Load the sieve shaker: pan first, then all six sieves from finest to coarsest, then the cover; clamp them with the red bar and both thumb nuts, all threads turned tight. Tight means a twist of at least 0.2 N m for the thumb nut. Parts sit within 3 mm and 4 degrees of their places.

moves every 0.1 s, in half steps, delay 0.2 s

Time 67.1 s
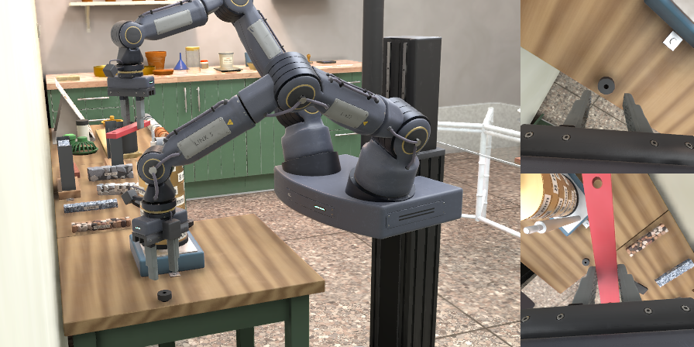C515 R419571648500600500403500524027e482494692 L448632554500600500566500575043e516534555

R562470432499462499500
R564480431499462499500
R562488432500464500500
R558496440500466500500
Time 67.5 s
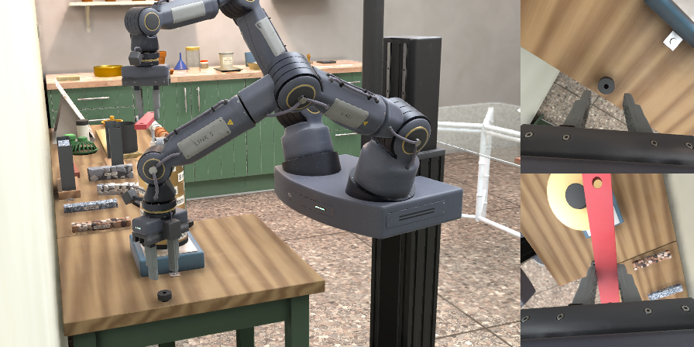C515 R432564634500600500400500496027e486492690 L448632554500600500566500575043e516534555

R554502447500468500500
R540506461499476499500
R526504475499484499500
R514502488
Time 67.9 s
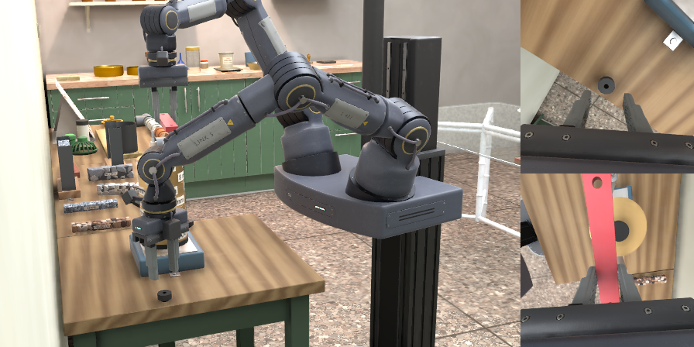C515 R444564621500600500404500472027e487492686 L448632554500600500566500575043e516534555

hold
hold
hold
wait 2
R500498503
